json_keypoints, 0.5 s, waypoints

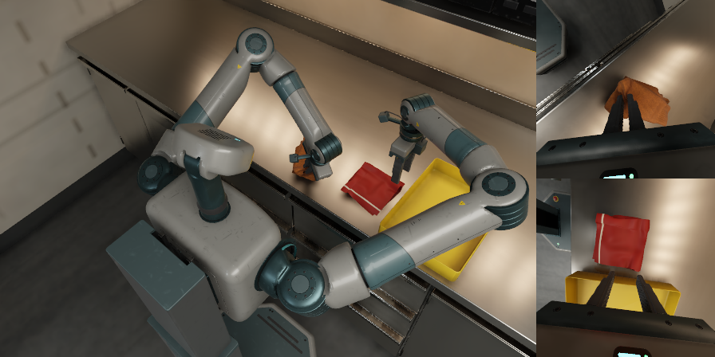R 616 -173 1033, 0 0 -100, 100 0 0, 50. L 511 104 952, 23 44 -87, 41 76 50, 10. Base. Camera -229 -490 2060, 43 47 -77, 67 -74 -7
{"right": {"points": [615.8, -173.1, 1152.6, 580.6, -172.8, 1032.6, 650.9, -173.0, 1032.6]}, "left": {"points": [482.9, 51.1, 1055.5, 517.2, 115.9, 959.3, 504.7, 92.7, 944.0]}, "base": [0.0, 0.0, 0.000]}

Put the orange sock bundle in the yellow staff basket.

{"right": {"points": [615.9, -170.6, 1152.5, 580.5, -170.6, 1032.6, 650.9, -170.1, 1032.5]}, "left": {"points": [476.1, 43.4, 1085.4, 507.5, 101.4, 983.2, 490.0, 68.7, 967.2]}, "base": [-0.1, 0.0, 0.000]}
